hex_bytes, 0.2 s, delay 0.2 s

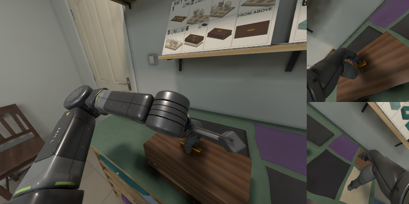R 464 145 23, 0 100 0, 56 0 83, 96, tips 15 -12 123, 21 106 124, 4 106 125, -13 107 122, -28 104 102. L 97 295 246, 1 100 6, -64 5 -77, 10, tips 15 -34 124, 24 -59 125, 7 -60 126, -10 -43 56, -22 -41 51. Base. Head 34 17. Camera 429, -4 43 90, 100 10 0

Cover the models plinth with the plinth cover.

80080080080080080000080080080080080080080080080080080080080080080080580283C800800800FFF800800800800800800800800800800800800800800800800800800800800
